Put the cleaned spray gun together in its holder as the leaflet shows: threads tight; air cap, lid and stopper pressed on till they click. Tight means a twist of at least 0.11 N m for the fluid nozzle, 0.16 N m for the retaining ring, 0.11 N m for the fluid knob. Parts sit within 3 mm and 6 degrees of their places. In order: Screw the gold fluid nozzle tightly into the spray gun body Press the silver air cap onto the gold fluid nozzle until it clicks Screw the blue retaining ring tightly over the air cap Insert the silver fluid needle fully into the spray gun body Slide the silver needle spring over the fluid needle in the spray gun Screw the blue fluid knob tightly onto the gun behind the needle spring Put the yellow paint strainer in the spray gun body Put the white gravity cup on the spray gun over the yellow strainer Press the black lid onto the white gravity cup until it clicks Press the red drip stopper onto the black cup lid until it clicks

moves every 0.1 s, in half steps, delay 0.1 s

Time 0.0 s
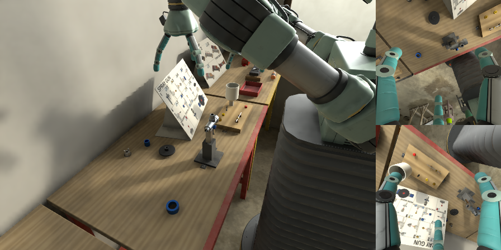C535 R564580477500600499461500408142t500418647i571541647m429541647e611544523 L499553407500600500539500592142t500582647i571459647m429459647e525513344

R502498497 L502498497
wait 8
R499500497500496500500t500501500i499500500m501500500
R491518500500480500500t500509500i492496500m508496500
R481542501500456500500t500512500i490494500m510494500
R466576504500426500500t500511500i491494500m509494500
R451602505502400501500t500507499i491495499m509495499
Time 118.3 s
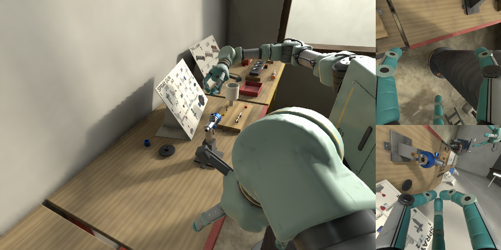C535 R523599457459538417469409474008t500487645i511506645m490506645e617573491 L525588307498592539520463591142t500582647i571459647m429459647e550554221

R520458566586436596500
R534470570585430594500
R544480568584424591500
R550488567582418587500
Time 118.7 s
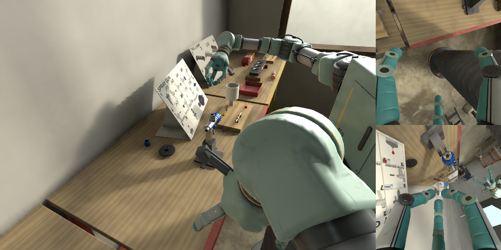C535 R526593468462553424527428436014t500485647i513507647m487508647e615570491 L525588307498592539520463591142t500582647i571459647m429459647e550554221

R554496563581414585500
R556504559578408581500
R559512554578404578500
R560522548576398573500
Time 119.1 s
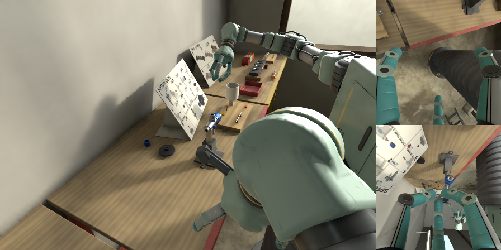C535 R533594478467567434577478440014t500485647i513507647m487508647e617567491 L525588307498592539520463591142t500582647i571459647m429459647e550554221

R562530542574394569500
R560540532569390564500
R558548523567386561500
R557556514565384555500
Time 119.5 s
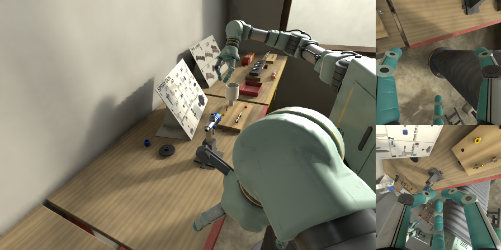C535 R542599485473579445596525489014t500485647i513507647m487508647e622566492 L525588307498592539520463591142t500582647i571459647m429459647e550554221

R553560507565380552500
R549564498560376548500
R548568493559374542500
R544570488555370538500
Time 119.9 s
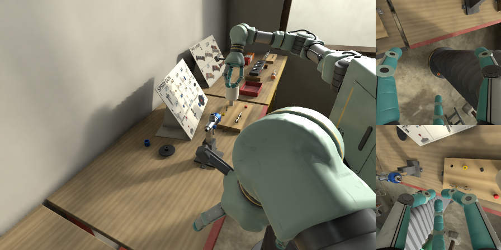C535 R550608486480589459573542554014t500485647i513507647m487508647e629566492 L525588307498592539520463591142t500582647i571459647m429459647e550554221

R544570488553370532500
R542570487551366528500
R540572486549366523500
R537572487546362517500
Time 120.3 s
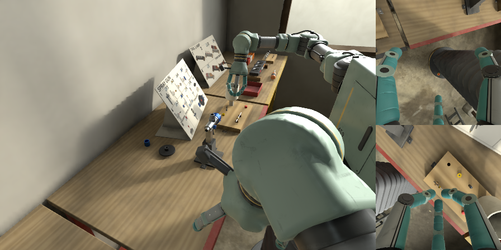C535 R556619485487595473514529595014t500485647i513507647m487508647e633566491 L525588307498592539520463591142t500582647i571459647m429459647e550554221

R535574487541362512500
R529576489538360505500
R522576489536364502500
R514568492531380497500
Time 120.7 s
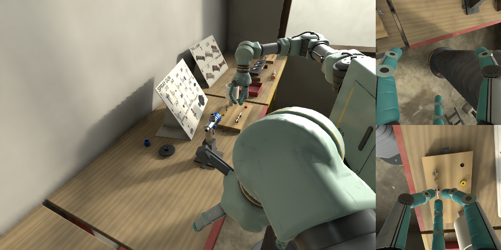C535 R561631484495599488447507584014t500485647i513507647m487508647e635567491 L525588307498592539520463591142t500582647i571459647m429459647e550554221

R507554495524402495500
R505534496516436495500
R502518497508464498500
hold
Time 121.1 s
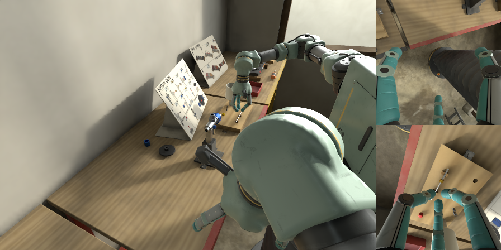C535 R563639484500600499413500549014t500485647i513507647m487508647e632569491 L525588307498592539520463591142t500582647i571459647m429459647e550554221

hold
hold
hold
Rt500496500i494497500m506496500
hold
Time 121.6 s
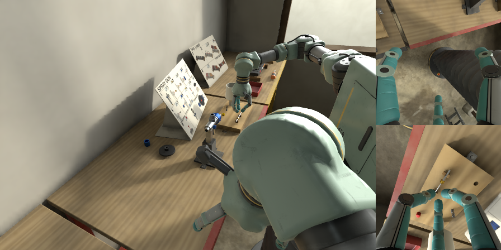C535 R563640484500600500411500546014t500485647i513507647m487508647e632569491 L525588307498592539520463590142t500582647i571459647m429459647e550554221

hold
hold
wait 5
R497514501
R492532502
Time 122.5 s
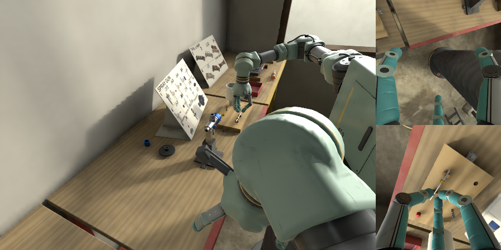C535 R563640484500600500411500546008t500481647i508505647m493504647e632569491 L525588307498592539520463591142t500582647i571459647m429459647e550554221

R492544502
R495544502
R498538499
R501534498
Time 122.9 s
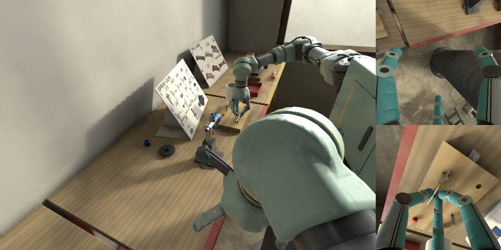C535 R561646485500600500411500546008t500481647i508505647m493504647e630571491 L525588307498592539520463591142t500582647i571459647m429459647e550554221

R503526499
R503522499
hold
hold
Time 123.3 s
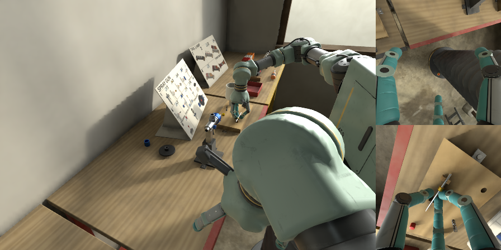C535 R561651485500600500411500546008t500481647i508505647m493504647e629572491 L525588307498592539520463590142t500582647i571459647m429459647e550554221

hold
Ri498499500
Ri497499500
hold
Ri497499499
R503496499
R503490499i498500499
Ri499500499
R503490499i500500499
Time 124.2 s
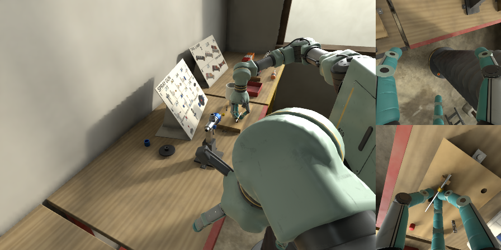C535 R561651485500600500411500546007t500481647i506504647m493504647e629572491 L525588307498592539520463590142t500582647i571459647m429459647e550554221

Ri501500500
hold
hold
Rm501500499
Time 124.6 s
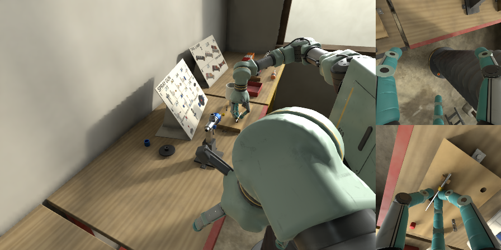C535 R561650485500600500411500546008t500481647i508504647m493504647e629572491 L525588307498592539520463590142t500582647i571459647m429459647e550554221

Rt500504500i496498500m504498500
Rt500505500
Rt500505500
Rt500505500
Rt500501500i496499498m504498498
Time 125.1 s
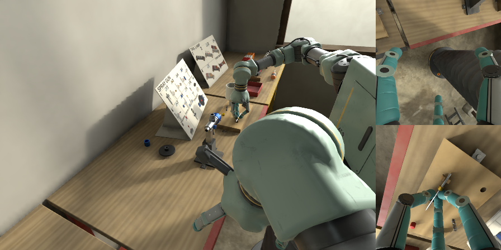C535 R561650485500600500411500546004t500485647i507503648m494503648e629572491 L525588307498592539520463591142t500582647i571459647m429459647e550554221

Rt500503498i492496495m508495495
hold
R501496498t500504498i491496496m509495496
hold
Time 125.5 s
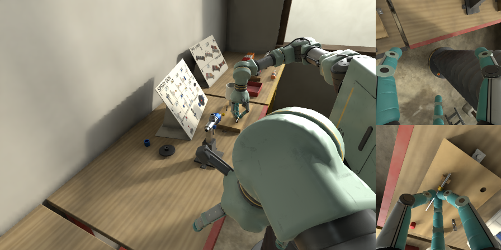C535 R561650485500600500411500546002t500486646i506502647m494502647e629572491 L525588307498592539520463591142t500582647i571459647m429459647e550554221

R501494498m508496496
R501492498i492497496m507497496
R501486498
R503482499
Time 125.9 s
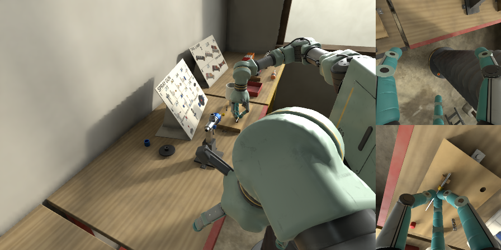C535 R561650485500600500411500546002t500486646i506502648m495502648e629572491 L525588307498592539520463591142t500582647i571459647m429459647e550554221

R503478499
R503476499
hold
hold
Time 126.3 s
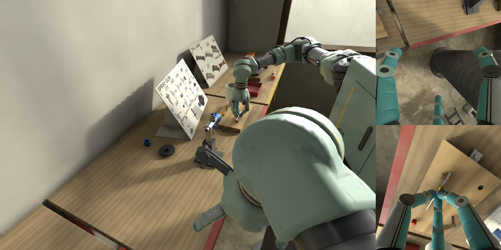C535 R561647485500600500411500546002t500486646i506502648m494502648e630571491 L525588307498592539520463591142t500582647i571459647m429459647e550554221

hold
hold
hold
R480474491 L493510521510494490500t500492500i493504500m507504500
R457450483 L480522548523488479500t500488500i489506500m511506500
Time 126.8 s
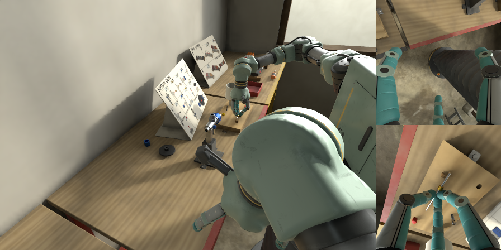C535 R561646485500600500411500546002t500486646i506502648m494502648e630571491 L525588307498592539520463591142t500582647i571459647m429459647e550554221

R423414470 L464542585538478462500t500489500i490506500m510506500
R396388460 L451556612549472450500t500492500i491505500m509505500
R379372450e373482493 L442566631556468437500t500494500i490506500m510506500
R370366441e358458487 L441570641558468429500t500495500i490506500m510506500
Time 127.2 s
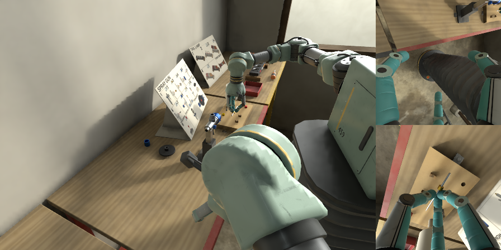C535 R553637482500600500411500546002t500486646i506502648m494502648e622571491 L521593317507585552507448585120t500568647i559466647m441466647e545559224

R370368425e352444474 L439572645557472424500t500494500i491505500m509505500
R374376410 L440572647554476420500t500493500i490506500m510506500
R379394388 L439574649552480417500t500492500i490506500m510506500
R386414369 L439574649550484416500t500492500i490506500m510506500
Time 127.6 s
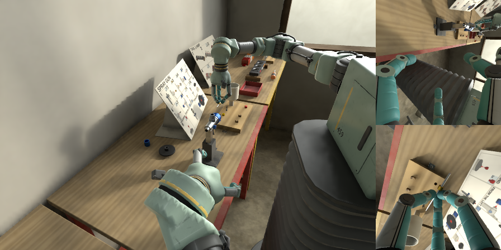C535 R533618472500600500411500546002t500486646i506502648m494502648e602565489 L513603339526561575472430566096t500561647i547473647m453473647e534574235

R395436349 L440576652547490412500t500491500i490506500m510506500
R404456333 L442574648545494413500t500491500i489506500m511506500
R414472323500498500500 L451566631539500423500t500492500i489506500m511506500
R421486318e362498402 L462550607531502437500t500489500i489506500m511506500
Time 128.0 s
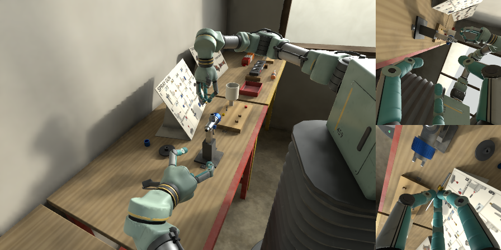C535 R516607451500600500411500546002t500486646i506502648m494502648e580559480 L503613361540526588439437547070t500550647i534480647m466480647e525595256

R430496314e367506393 L479532571521502459500t500488500i489506500m511506500
R441508311e380520391 L490514538t500487500i489507500m511507500
R464528315e394534394 Lt500487499i493504499m507504499
R493548326 Lt500487499i494503499m506503499
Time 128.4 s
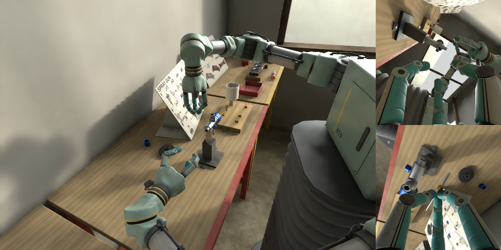C535 R505606425500600500411500545002t500486646i506502648m494502648e561559465 L498619375545502589423450540040t500535647i521488647m479488647e523606275

R521562365 Lt500487500i496502500m504502500
R539564407 Lt500498499i496503498m504503498
R537548450 Lt500492496i485509493m515509493
Lt500498499i498501499m502501499
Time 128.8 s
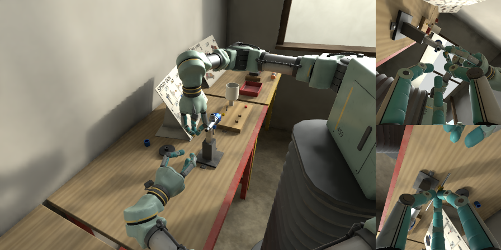C535 R505614402500600501411500545002t500486646i506502648m494502648e551566454 L498619375545501589423450539022t500521646i515491646m485491646e523606276

Lt500490497i492504496m508504496
Lt500486495i487507492m513507492
R503500499 Lt500502502i505497503m495497503
Lt500506504i509494505m491494505
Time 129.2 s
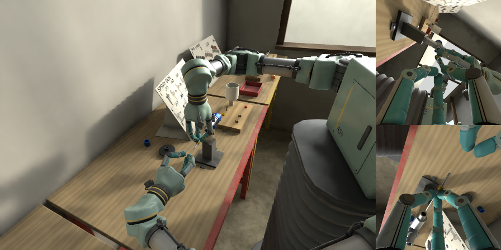C535 R508618399500600500411500545002t500486646i506502648m494502648e551569454 L498619376545501589423450540000t500511642i506497642m494497642e523606276

hold
hold
R503498502
R503498502 L504496497
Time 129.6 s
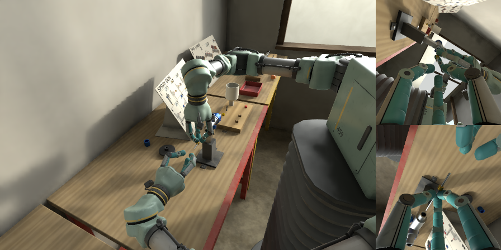C535 R508618399500600500411500545002t500486646i506502648m494502648e551569454 L498619375545501589423450539017t500517646i514492646m486492646e523606276

R503498502
R503498502
hold
hold
R505498507499502502500
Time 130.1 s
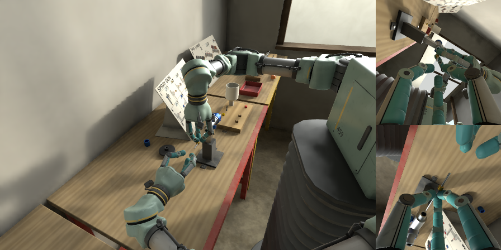C535 R508618400500600500411500545002t500486646i506502648m494502648e551569454 L498619375545501589423450539018t500517646i515491646m485491646e523606276

R507500516499504502500 L503498502
R511500525 L510498515
R516500529 L517498530
R517498530500502500500 L524498543
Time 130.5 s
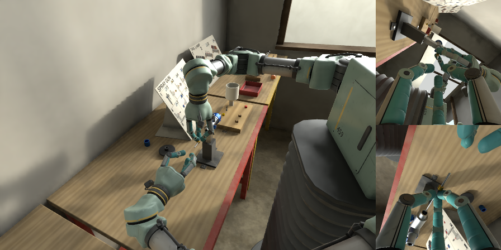C535 R509619402499600499411500546002t500486646i506502648m494502648e553569456 L498619376545501589423450539018t500517646i515491646m485491646e523606276

R518498529 L526500551
R518498526 L526500551
R515498522 L525500553
R513498519 L526498551500502500500
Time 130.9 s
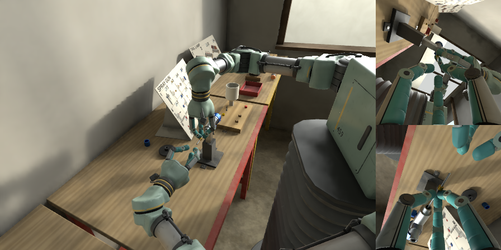C535 R511619406499600499412500547002t500486646i506502648m494502648e556569459 L501620383545501589423450540018t500517646i515491646m485491646e523608280

R510498515 L526498551
L521498537
hold
R503496502
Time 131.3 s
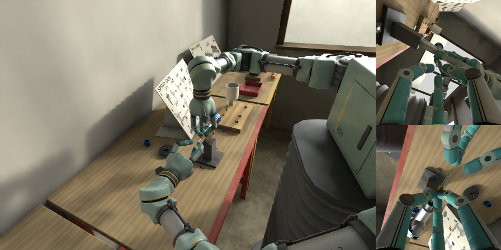C535 R512619409499600499412500547002t500486646i506502648m494502648e557569462 L504620391546501589423450540018t500517646i515491646m485491646e523609285

hold
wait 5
R502496497
hold
hold
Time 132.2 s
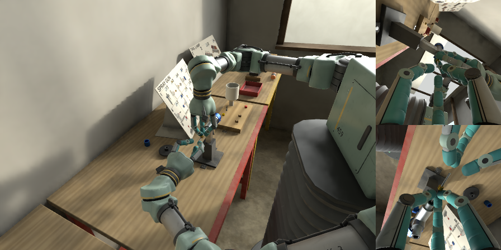C535 R512619409500600499412500547002t500486646i506502648m494502648e558569462 L505620391546501589423450540018t500517646i515491646m485491646e523609285

L507498508
L513498519
L517498528
L518496529
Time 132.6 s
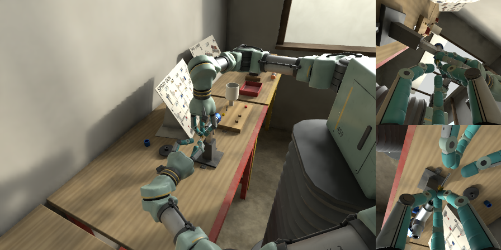C535 R512618409500600499412500547002t500486646i506502648m494502648e558569462 L505620392546501589423450540018t500517646i515491646m485491646e523609286

L516496525
L513496519
L509498512
hold
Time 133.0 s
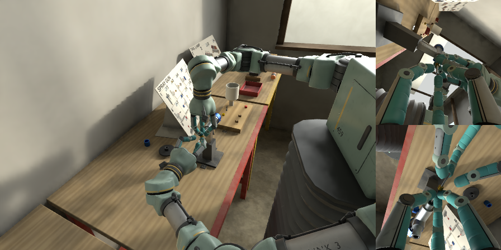C535 R512618409499600499412500547002t500486646i506502648m494502648e558569462 L507620396546501589423450540018t500517646i515491646m485491646e523610289

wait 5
L502496497
hold
hold
Lt500496500i496502500m504502500
L504496497
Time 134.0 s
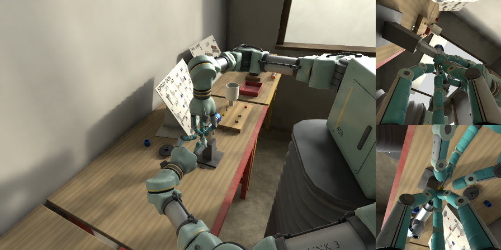C535 R512618409500600499412500547002t500486646i506502648m494502648e558569462 L507620397546501589423450540018t500517646i515491646m485491646e524610289

Lt500496500i496503500m504503500
Lt500496500i496503500m504503500
Lt500496500i496503500m504503500
Lt500496500i495502500m505502500
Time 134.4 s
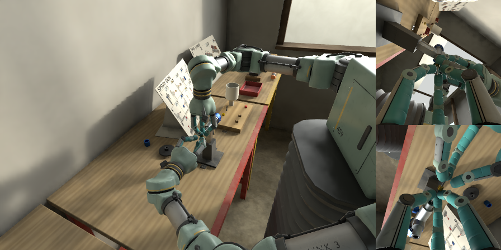C535 R512618409500600499412500547002t500486646i506502648m494502648e558569462 L508620397546501589423450540008t500512646i511494647m489494647e524610289

Lt500496500i495502500m505502500
Lt500496500i499500499m501500499
Lt500495500
Lt500498498i493503496m507503496
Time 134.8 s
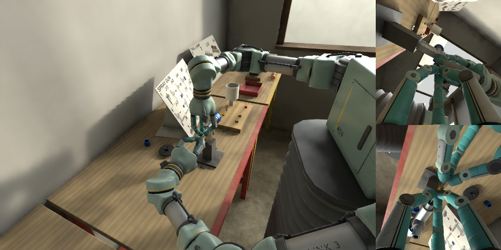C535 R512618409500600499412500547002t500486646i506502648m494502648e558569462 L508620397546501589423450540001t500508647i508496648m492496648e524610289

Lt500497497i489506495m511506495
Li490506495m510506495
Li491504496m509504496
Lt500496498
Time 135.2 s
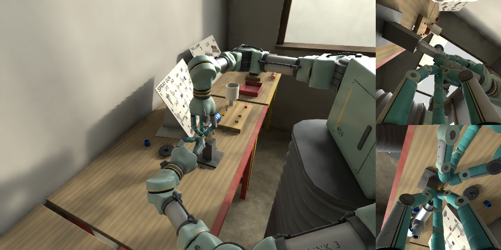C535 R512618409499600499412500547002t500486646i506502648m494502648e558569462 L508620397546501589423450540000t500507646i507497647m493497647e524610289

hold
Rt500502499i496498498m504498498
Rt500499500i500499500m501500500
Rt500498500i501501500m499501500
Rt500497500i502502500m498501500
Rt500497499i503502499m497502499
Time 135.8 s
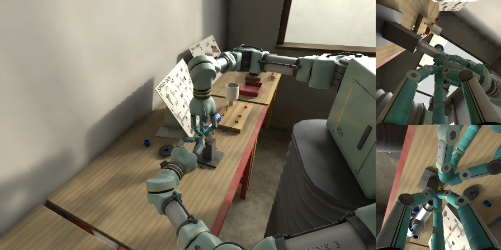C535 R512618409499600499412500547004t500485647i507502649m493503649e558569462 L508620397546501589423450540000t500507646i507497647m493497647e524610289

Rt500495500i508505499m492505499
Rt500498500i507505499
Rt500502500m495504499
R504490497
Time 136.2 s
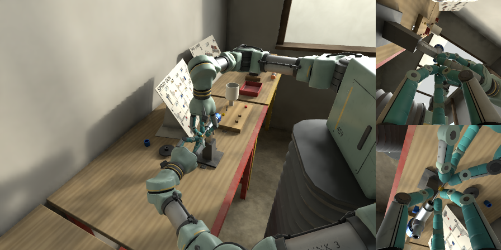C535 R512618409499600499412500547016t500480646i513507647m488506647e558569462 L508620397546501589423450540000t500507646i507497647m493497647e524610289

R504476497i500501500
R504462497i499500500
R503452499e494478494 Li491502495
R513448498497500501500m501500500 L505496503
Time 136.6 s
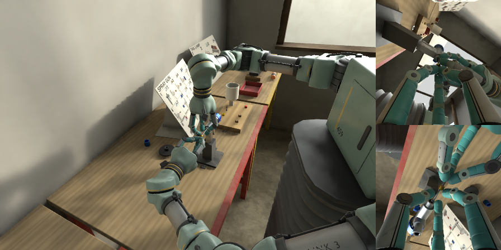C535 R512616409500600499412500547018t500484646i515509647m486508647e558568462 L508620397546501589423450540000t500507646i507497647m493497647e524610289

R534446496494500503500 L508498509
R565436495490500506500 L512496516
R595422494485500510500 L514496520
R619408493481500513500 L518496521
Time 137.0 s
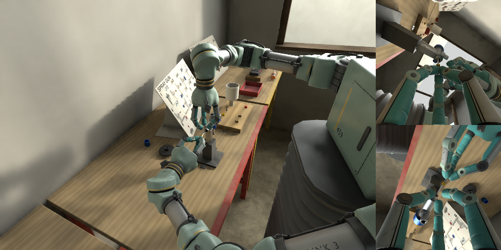C535 R515609408498600497412500547017t500484646i514508647m486508647e559565464 L508620398546501589423450540000t500507646i507497647m493497647e523611289

R635402493479500513500 L520496525
R640400496479500513500e564488550 L522498526
R641398494479500513500e560488545 L518498524i492502497m510502495
R629406495480500512500e551490536 L514498520m511501495
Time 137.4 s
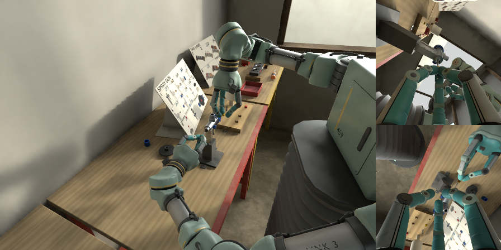C535 R533595407491599487412498547017t500484646i514508647m486508647e569562472 L509620400546501589423450540000t500506645i507497646m492498647e524611291

R611420494483500509500 L516498520t500498499
R582444498487500507500
R552466502 Lm512500495
hold
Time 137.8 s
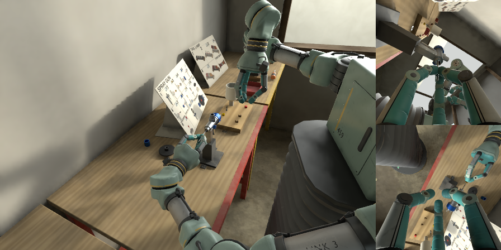C535 R550582405485597479412497547017t500484646i514508647m486508647e575560477 L509620401545501589423450540000t500506645i507497646m492499647e524611292

Lt500497499i492504496m510502496
hold
hold
hold
